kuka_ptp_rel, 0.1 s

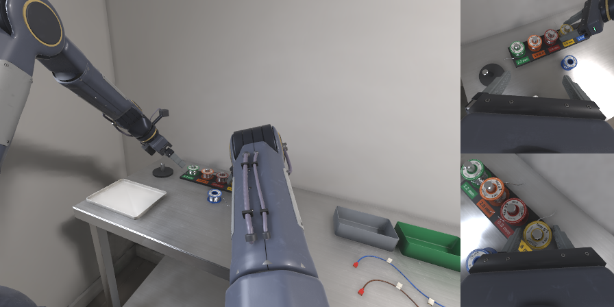R joints -19 82 -38 36 51 45 122, 768 -13 32, 43 40 -81, 68 -73 0, 65. L joints -13 39 -28 88 49 33 98, 637 205 145, 53 -36 -77, -56 -83 0, 110. Torso joints 539. Camera 5 -155 468, 90 21 -38, 26 -96 8

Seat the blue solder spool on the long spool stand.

R: PTP_REL {A1 -0.26, A2 -0.72, A3 -0.16, A4 0.27, A5 -0.23, A6 0.48, A7 0.26}
